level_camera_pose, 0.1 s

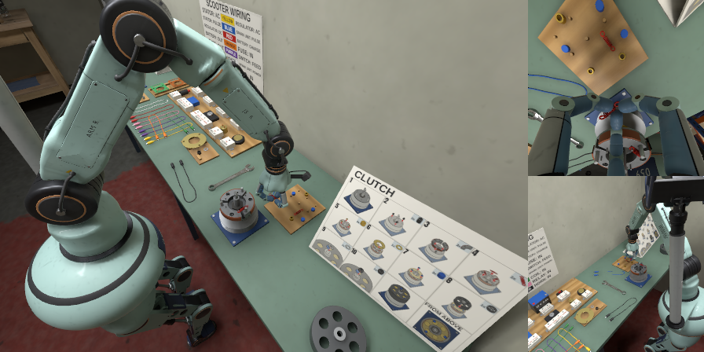R 27 635 487, 0 100 1, -52 1 -85, 8, tips 0 -13 132, 11 6 132, -9 6 132. Base. Camera 736, -1 73 68, 100 2 0
R507659372500600501448501415008t500500500i500500500m500500500 B500500500

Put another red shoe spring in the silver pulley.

R498650373499600500454500411000t500503498i498498498m502497498
